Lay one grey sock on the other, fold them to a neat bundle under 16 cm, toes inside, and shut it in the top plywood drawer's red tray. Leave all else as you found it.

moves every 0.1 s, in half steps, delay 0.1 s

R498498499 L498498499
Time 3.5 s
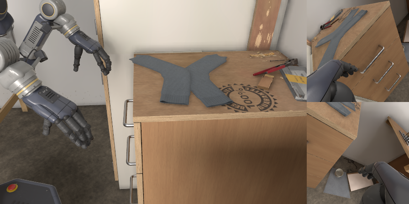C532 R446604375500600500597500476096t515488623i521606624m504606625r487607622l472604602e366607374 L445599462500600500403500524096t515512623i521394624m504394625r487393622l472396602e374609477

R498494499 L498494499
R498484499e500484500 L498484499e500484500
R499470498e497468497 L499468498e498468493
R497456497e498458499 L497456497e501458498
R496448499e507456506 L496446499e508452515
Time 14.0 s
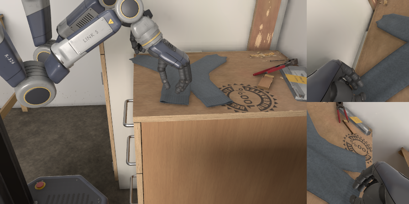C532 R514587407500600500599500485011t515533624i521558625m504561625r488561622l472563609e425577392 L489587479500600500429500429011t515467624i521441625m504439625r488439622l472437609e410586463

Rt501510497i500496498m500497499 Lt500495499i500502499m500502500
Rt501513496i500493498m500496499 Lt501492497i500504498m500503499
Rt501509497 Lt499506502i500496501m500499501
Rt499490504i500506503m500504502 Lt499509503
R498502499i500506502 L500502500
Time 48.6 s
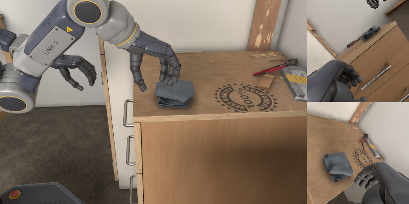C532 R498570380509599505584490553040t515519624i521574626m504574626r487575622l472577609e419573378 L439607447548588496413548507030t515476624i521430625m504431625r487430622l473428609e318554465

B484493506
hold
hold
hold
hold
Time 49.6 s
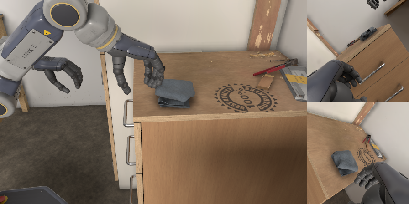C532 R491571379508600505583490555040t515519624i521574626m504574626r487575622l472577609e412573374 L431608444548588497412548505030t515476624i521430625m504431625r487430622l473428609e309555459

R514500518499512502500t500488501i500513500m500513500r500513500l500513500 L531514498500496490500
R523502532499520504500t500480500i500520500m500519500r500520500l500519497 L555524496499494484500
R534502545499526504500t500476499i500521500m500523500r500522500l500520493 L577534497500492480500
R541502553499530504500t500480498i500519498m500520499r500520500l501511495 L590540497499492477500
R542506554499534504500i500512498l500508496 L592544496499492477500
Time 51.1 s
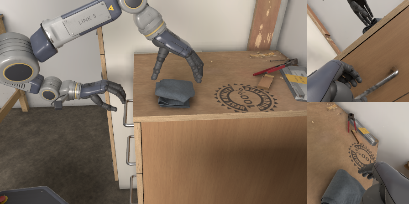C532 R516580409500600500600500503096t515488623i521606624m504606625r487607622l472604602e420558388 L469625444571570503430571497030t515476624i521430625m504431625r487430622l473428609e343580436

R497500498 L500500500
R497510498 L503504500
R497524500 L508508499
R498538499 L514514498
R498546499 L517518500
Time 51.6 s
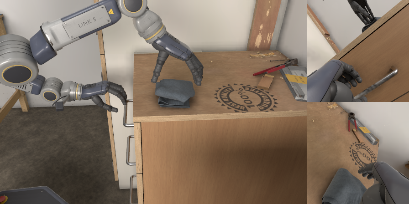C532 R516583409500600500600500503096t515488623i521606624m504606625r487607622l472604602e420559387 L470626444571570503430571497030t515476624i521430625m504431625r487430622l473428609e345581436

R498542499 L517518500
R498534499 L514514501
R497524498e493504500 L512510501
R498516499 L507508498
L503504500
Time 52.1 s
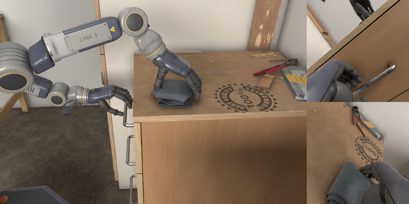C532 R516594409500600500600500503096t515488623i521606624m504606625r487607622l472604602e417563385 L475631444571570503430571497030t515476624i521430625m504431625r487430622l473428609e350582438

hold
R497504498
Rm500501501
Rm500501501
hold
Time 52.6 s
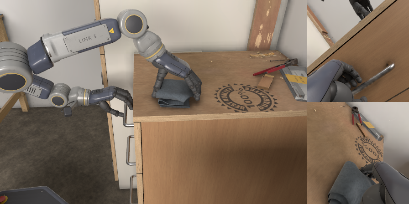C532 R516594409501600500600499503096t515488623i521606624m504606625r487607622l472604602e417563385 L476632444571570503430571497030t515476624i521430625m504431625r487430622l473428609e351583438

hold
L501498498
Rm501501500
L498498499
Rm501502500
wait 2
R498504499t500505501i500490501m500496500r500495500l500497502 Lt500497500i500504500m500504500r500506500l500505500
Rt500511501i500483501m500488500r500488500l501491505
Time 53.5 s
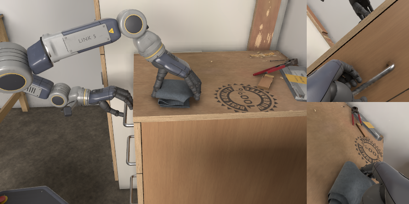C532 R516594409501600500600499503096t515488623i521606624m504606625r487607622l472604602e417563385 L476631444571570503430571497030t515476624i521430625m504431625r487430622l473428609e351583438

Rt500513501 Li500504500m500504500r500506500l500505500
Rt500513500i500488500m500487500r500490499l501491504 Lt500497500i500504500m500504500r500506500l500505500
R496502499500502503500t500513500i500487500m500487500r500489500l500492503 Li500504500m500504500r500506500l500505500
Rt500514500i500487500m500487500r500489500l500491502 L498498499501498498500t499497500i500504500m500504500r500506500l500505500
R497504498t500514500i500487500m500487500r500488500l500488501 Lt499497500i500504500m500505500r500506500l500505500
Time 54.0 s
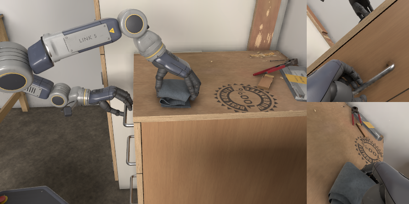C532 R516594409501600500600499502070t515504624i521585625m504593625r487591622l473592608e417563385 L476632444571570503430571497020t516472624i521437625m504437625r487439622l472436609e351583438

Rt500513500i500488500m500488500r500488500l500488500 Lt500497500i500504500m500504500r500506500l500505500
Rt500511500i500488500m500488500r500488500l500489500 Lt500497500i500505500m500505500r500501499l500505500
Rt500510500i500489500m500489500r500488500l500488500 Lt500496500i500505500m500505500l500505500
Rt500510500i500495500m500489500r500489500l500490500 Li500505500m500505500l500505500
Rt500510500i500494500m500494501r500494500l500495500 Lt500496501i500505500m500500499
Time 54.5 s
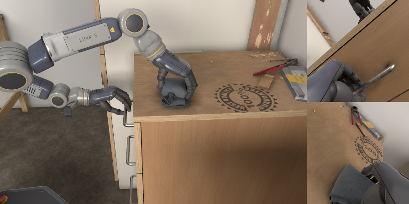C532 R516594409500600500600500502039t515518624i521570626m504574625r487572622l472574609e417562386 L476631444572570504430572497009t515468624i521443625m504444625r487443622l472444609e351583438

Rt500509500m500496501r500497500l500497500 Lt500496501i500501500m500499500
Rt500506500m500496500 L498500499t500499500i500502499m500502499l501503500
R497506498499502502500m500499499r500498500l500498500 Lt501486495i499510496m500507498r501502499
Rt502516496i500489497m500495498r500493500l500493500 Lt503473487i498517492m501511495r501504498l501502499
Rt503527491i499484495m500493497 L496500499t505464480i498521490m501512494r501505498l501503499
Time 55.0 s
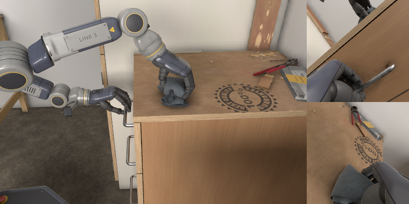C532 R516594409500600500600500501027t514524625i521566626m504566625r487565622l472567609e417562386 L476631444572570504431572497004t515465625i521445626m504445626r487443621l472448610e351583438

R497504498500500500500i499485495m500493498 L491498498497498500500
R497496498t501514495i499491497r500497500l500498500 L486498499t505466482i500521491m501512495
R495488496t501507498i500493498m500499500 L478496499i499521490l501505498
R496472499t500504499i500494499l500498500 L467496498t504467482
R494458501t500501500i500495499r500498499 L452496497t505466481m500512493l501505498
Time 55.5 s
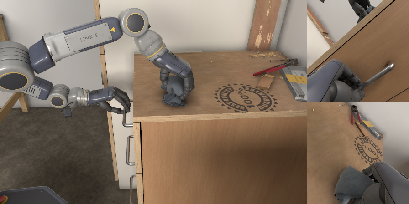C532 R516594409500600500600500501010t516536622i521560625m504561624r487558622l472560609e417562386 L475632444571570505430572497001t515462623i520446626m505447626r488443621l472446610e350582437

R487448498t500500501i500496500m500500501 L435496494
R477444498t500499501i500497500 L425496494
R468444503r500499500l500499500 L419496495
R458448509m500499500r500498500l500498500 L414496496i498520490m498510494r500503499l501504499
R443462520t500501500 L409496495
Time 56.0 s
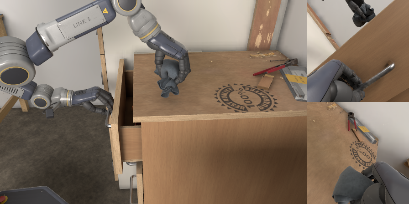C532 R512580410500600500600500501014t515531624i521560626m504562625r487557621l472559609e417560388 L459632443571570505430572497000t516462623i521447625m506448626r488444621l472447610e338577433

R426478532500498500500 L406496495e443460480
R417488541r500499500 L405496494
R414494546499498502500l500499500e448516509 L406496493
R413498547499498502500t500501500e448514509 L409496495
R414498549500498500500 L412496495
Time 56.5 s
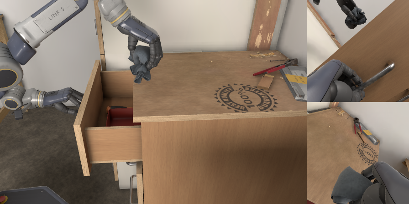C532 R492574419500600500600500502015t515530624i521560626m504561625r487555622l472557609e405564391 L434632442571570505430571497000t516462623i522447625m502448625r488443621l472447610e323566428

R418498546500498500500r500499500 L422496494
R425498541 L435496494
R443498530500498503500 L455496497
R463498520 L472496497
R481498509500498500500
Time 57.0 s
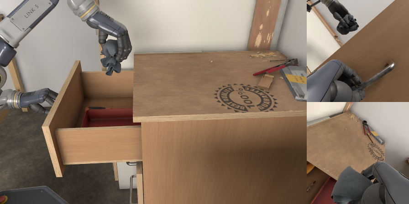C532 R471574431500600500600500504015t515530625i521559626m504561625r487554622l472556609e394568391 L416632441571570505430571497000t516462623i522448625m502448625r488444621l472447610e314557426

hold
L497496498
hold
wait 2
R498498496
hold
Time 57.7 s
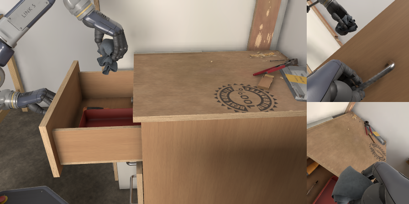C532 R469574433500600500600500505015t515530625i521559626m504561625r487554622l472556609e393568391 L415632441571570505430572496000t516462623i522448625m502448625r488444621l472447610e314557426

hold
Lt504465481i497520490m503510494r501504499l500504499
hold
hold
Lm500507496r500504498
hold
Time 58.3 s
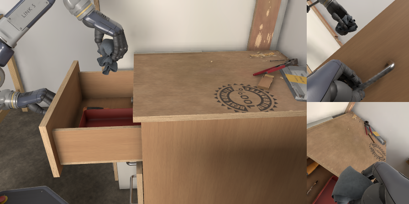C532 R469574432500600500600500505015t515530625i521559626m504561625r487554622l472556609e393568391 L415632441571570505430572497000t515462623i521448625m505448625r488444621l472447610e314557426

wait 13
Lt504465481i499519491l500505498
hold
hold
hold
hold
hold
hold
hold
hold
hold
hold
hold
Li500518491m500506497l502505499
hold
hold
hold
hold
hold
hold
R491504486
R486516472
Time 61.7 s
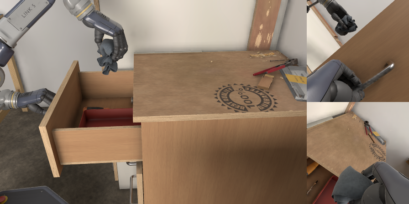C532 R469574432500600500600500505015t515530625i521559626m504561625r487554622l472556609e393568391 L415632441571570505430572497000t515462623i519448625m504448625r488444621l471447610e314557426

R479536457
R477554451
R479572457
R483586470
R489594482 Li500518492m501507496l501506498
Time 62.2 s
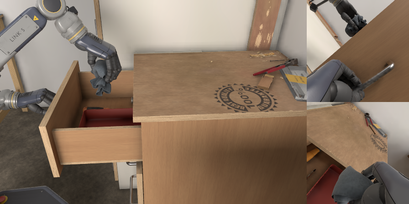C532 R464589421500600500600500505015t515530625i521559626m504561625r487554622l472556609e388577378 L415632441571570505430571497000t515462623i519448625m504448626r488444621l471447610e314557426

R494598491
R496600495
R497598498e485510466 Li497519490m500506497
R498594499
R498588499
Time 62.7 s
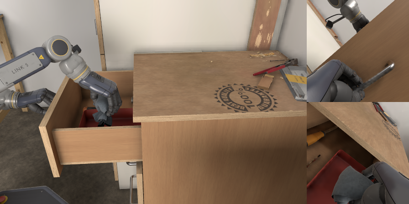C532 R463617419500600500600500505015t515530625i521559626m504561625r487554622l472556609e383583364 L415632441571570505430571497000t515462623i521448625m504449625r488444621l471447610e314557426

R498576499 Li499518492
R497560500
R498544499
R498532499 Li497519490m501507496
R498522499
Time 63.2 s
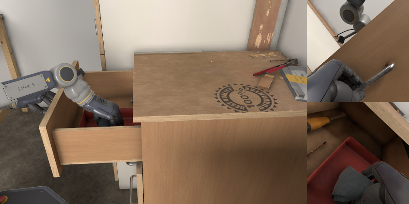C532 R464635419500600500600500505015t515530625i521559626m504561625r487554622l472556609e383584360 L415632441571570505430572497000t515462623i523448625m504449625r488444621l471447610e314557426

R498514499
R497506500 Lm501506497
hold
hold
R498502499 Li498518491m500504497l502506498
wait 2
Rt500495501i500506502m500507502r500508502l499507502
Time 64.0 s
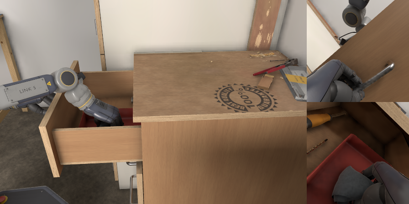C532 R464637419500600500600500505015t515530625i521559626m504561625r487554622l472556609e383584360 L415632441571570505430572497000t515462623i521448625m505448625r488444621l471447610e314557426

R498500499t500478502i500525503m500519503r499528504l497524502
R498498499t500466500i500539500m500532501r500542501l499538497
R497498498t501468499i500538498m500533499r501533499l501535493 Lt505464480m500505498l503507498
R497496498t501474495i500528494m500527496
R497492500t500489498i500512497m500520496r501510497l502509495
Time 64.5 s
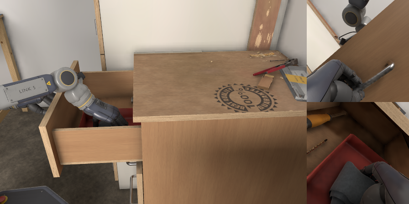C532 R463637419500600500600500505087t515495625i521600626m504595627r487595624l471596607e383584360 L415632441571570505430572497000t515462623i521448625m505448626r488444621l471447611e314557426

R499490502t500499500i500501500m500506499r500507498
R500488500i500498501m500498501
R498480499
R498468499
R498450499m500498500
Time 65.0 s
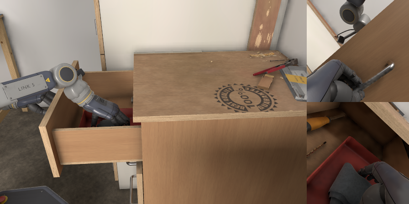C532 R464633419500600500600500505096t515491624i521602625m504604625r488603622l473598605e383584360 L415632441571570506430571497000t515462623i521448625m505449626r488444621l472447611e314557426

R497432500m500499500
R497416500
R498404499
R498402489e501492528
R497402478
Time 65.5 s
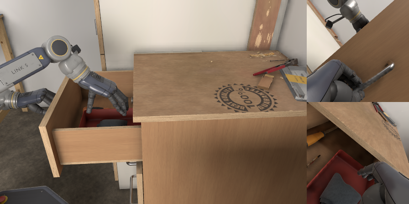C532 R463611419500600500600500505096t515491624i521601626m504602625r488603622l473598605e384583363 L415632441571570506430572497000t515462623i521448625m505449626r488444621l472447611e314557426

R494412461
R492424447
R493442452
R495462466
R497480480
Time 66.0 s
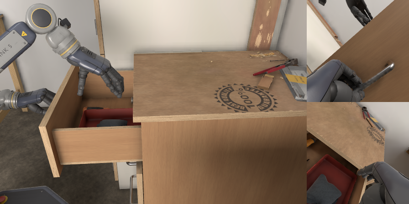C532 R462591408500600500600500505096t515491624i521601626m504602625r488603622l473598605e384582366 L415632441571570506430572497000t515462623i521448625m505449626r488444621l471447611e314557426

hold
hold
Ll504507497
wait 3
R499498502
hold
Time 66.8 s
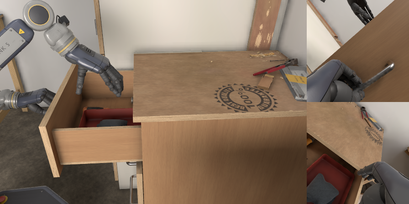C532 R462589407500600500600500505096t515491624i521601626m504602625r488603622l473598605e385582366 L415632441571570505430571497000t515462623i521448625m505449626r488444621l472447610e314557426

hold
R496496489 L513496500
R493492475 L532496501
R492486454 L560496502
R492482440 L586496504
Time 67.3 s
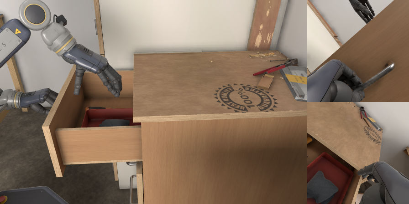C532 R461588403500600500600500505096t515491624i521601626m504602625r488603622l473598605e385583365 L419632441571570506430571497000t515463623i521449624m505450625r488445621l472448610e315558426

R493482435 L604496505t506463480i498516493m500502499r500502499
R491482438 L608496505
R493484452 L606496504i498516492
R495490469 L604496505t505463479i497518490
R496496485 L602496503
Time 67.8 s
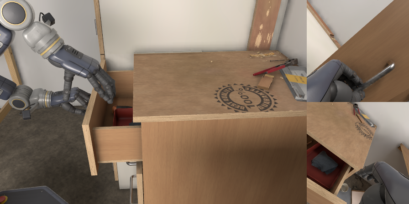C532 R459583388500600500600500505096t515491624i521601626m504602625r488603622l473598605e384584357 L446632442571570506430571497000t515463623i521450625m505450625r488445620l472448610e328570430

L596496504i499515493
L584496505i500513494
L569496504
L550496502i499515493
R497498500 L535496503i502513495
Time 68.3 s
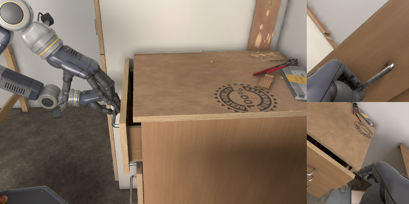C532 R459583387500600500600500505096t515491624i521601626m504602625r488603622l473598605e383584357 L469632443571570506430571497000t515463623i518449624m505450625r487445620l472448610e344580435

L524496501i500515493
L517496497i494520489
L513496500i497518490
L510496500i501513494l502506497
L504496498i499515493
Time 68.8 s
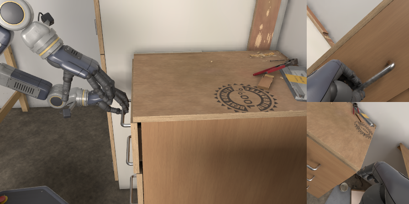C532 R459583387500600500600500505096t515491624i521601626m504602625r488603622l473598605e383584357 L475632444571570506430572497000t516462623i521449625m505449625r487445621l473448610e350582437

L500496497t504463479m500503498
L497494498496500499500i499517492
L498494496t504464479i494521488
L500494497
L501494498i497518491
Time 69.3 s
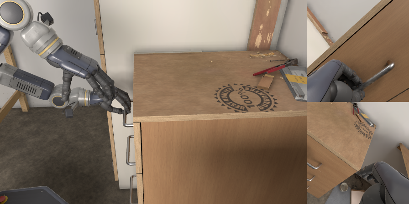C532 R459583387500600500600500505096t515491624i521601626m504602625r488603622l473598605e383585357 L476632444571570506430572497000t515462623i521449625m505450625r487445621l472448609e352583438

L500494500i499515493l503506498
L500494500
hold
Li503511495
hold
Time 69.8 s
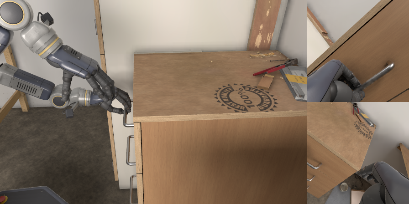C532 R459583387500600500600500505096t515491624i521601626m504602625r488603622l473598605e383584357 L477632444571570506430572497000t515462623i517449624m505450625r487445620l472448609e352583438

hold
Lt502480492i500506498m500501500r500501500l501503499
L498494499t499500500i498501500m500501500r500501500l499500500
L497492498t499502500i498499500m500499500r500499500l499498500
L494492498t499502499i498498499m500497499r500497500
L488492499t500501499i498496500m500496500r500495500l500495500
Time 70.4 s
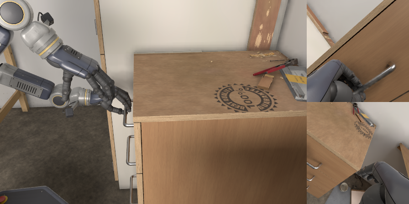C532 R459583387500600500600500505096t515491624i521601626m504602625r488603622l473598605e383584357 L477631444572569505431572496004t515467624i518448625m505449625r487445621l472447609e352583438

L484490498t500504499i499490500m500492499r500491500l500489500
L478486496t500506500i500486500m500484500r500491500l500486500
L470478497t500507500i502490500m500490499r500494501l500490500
L458468496t500502501i502495501m500494501r500497501l501494500
L448462496t500499501i503499501e445476480
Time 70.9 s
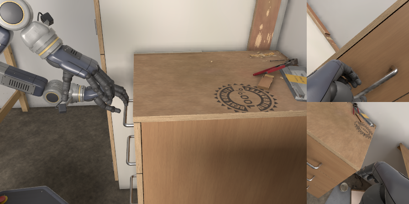C532 R459583387500600500600500505096t515491624i521601626m504602625r488603622l473598605e383584357 L471626443572570504431572496026t515475624i518434625m504434625r487434621l472432610e347581436

L438456496l500499500
L436454495t500498500
L450464498
L468478499
L484488498
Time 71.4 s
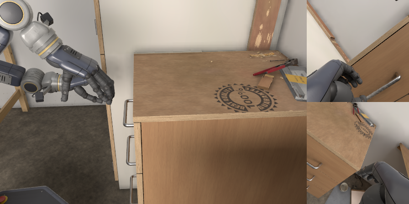C532 R459583387500600500600500505096t515491624i521601626m504602625r488603622l473598605e384584357 L456616443572570504430572496024t515473624i521434626m504433626r487434622l472431610e331573432

hold
hold
hold
hold
hold
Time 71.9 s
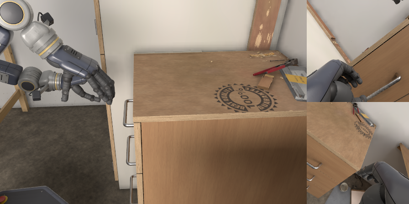C532 R459583387500600500600500505096t515491624i521601626m504602625r488603622l473598605e384584357 L455615443572570504430572496024t515473624i521434626m504433626r487434622l472431610e329572432

hold
hold
hold
hold
hold
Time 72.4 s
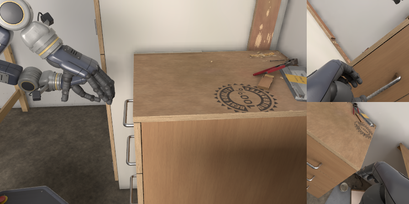C532 R459583387500600500600500505096t515491624i521601626m504602625r488603622l473598605e384584357 L455615442572570504430572496024t515473624i521434626m504433626r487434622l472431610e329572432

done
